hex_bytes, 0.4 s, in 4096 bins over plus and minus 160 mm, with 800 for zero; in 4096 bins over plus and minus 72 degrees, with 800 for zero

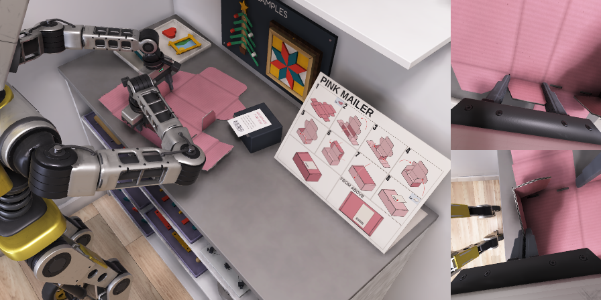R -275 1038 968, -17 96 20, 65 -4 76, 3. L -226 1065 1151, 9 100 -3, -65 4 -76, 63. Base. Camera 1090, -1 77 64, 100 1 0

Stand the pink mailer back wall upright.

800800800800800800FFF80285579B9BD7F88287B4800800800
